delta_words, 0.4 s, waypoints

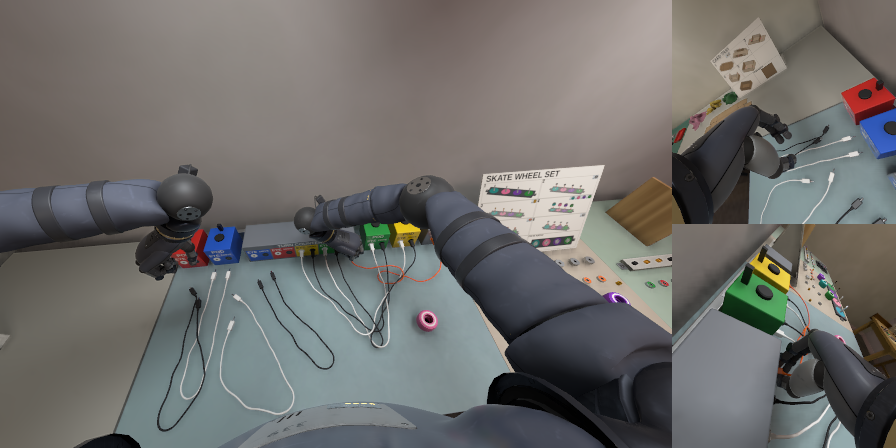R 46 636 409, 8 99 5, 99 -8 -8, 5, tips 12 36 124, 23 56 126, 6 56 125, -10 42 56, -22 42 51. L -342 437 254, -1 100 5, 96 0 29, 24, tips 15 -27 124, 23 -66 125, 6 -67 125, -10 -40 66, -21 -39 60. Base. Head -7 50. Camera 681, 0 77 64, 100 0 0

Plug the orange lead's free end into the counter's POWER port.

R left 2 down 1 away 8 tipaway 0 close 5t504517494i498490496m500492496r500499501l500500500 L right 0 tipright 1 open 1t500500500i500500500m500500500r499500500l500501500 B500500500
